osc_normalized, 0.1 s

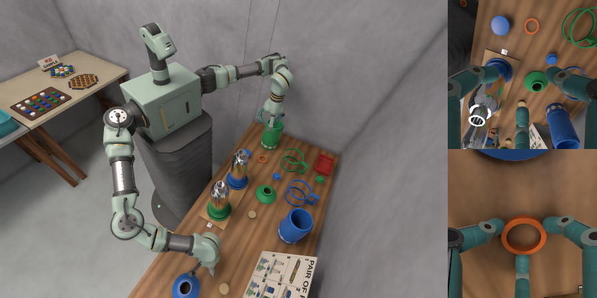R 552 -240 14, 0 0 -100, -88 47 0, 50, tips 0 -32 146, 30 18 146, -28 16 146. L 370 328 344, 0 -1 -100, 42 91 -1, 61, tips 0 39 147, 34 -19 147, -34 -19 147. Base. Camera 698 -355 1025, -42 47 -78, 71 70 4

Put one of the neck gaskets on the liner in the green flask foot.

[-0.002, 0.003, 0.024, 0.000, 0.000, 0.000, 0.33, 0.000, 0.000, 0.000, 0.000, 0.000, 0.000, 0.000, 0.000, 0.000, 0.000, 0.000, 0.000, 0.000, 0.000, 0.000, 0.13, 0.000, 0.000, 0.000, 0.000, 0.000, 0.000, 0.000, 0.000, 0.000, 0.000, 0.000, 0.000]
